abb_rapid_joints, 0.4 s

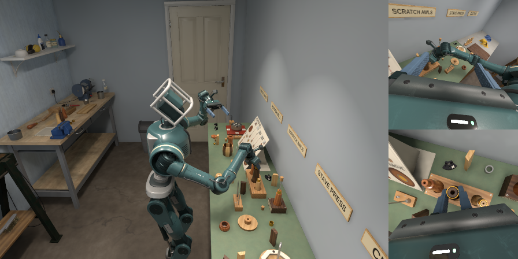R joints 61 6 -56 80 -140 81 26, 589 45 157, 46 28 -84, 51 -86 0, 25. L joints 61 53 -2 135 -80 81 27, 348 153 482, 53 -77 -35, -79 -60 12, 110. Torso joints 461. Base. Camera 254 -1254 1076, -5 89 -45, 100 4 -2
T_ROB_R: MoveAbsJ [61.4,6.1,-56.2,79.6,-140.2,81.1,25.7], vmax, fine, tool0;
T_ROB_R: g_MoveTo 24.8;
T_ROB_L: MoveAbsJ [60.9,53.0,-2.5,134.6,-79.9,80.9,27.1], vmax, fine, tool0;
T_ROB_L: g_MoveTo 110.0;
Set_torso [461.5];
Set_base [0.0,0.0,0.0];

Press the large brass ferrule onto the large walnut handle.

T_ROB_R: MoveAbsJ [60.6,6.3,-56.6,80.0,-141.2,80.3,26.5], vmax, fine, tool0;
T_ROB_R: g_MoveTo 44.8;
T_ROB_L: MoveAbsJ [60.8,53.0,-2.4,134.6,-79.9,80.8,27.0], vmax, fine, tool0;
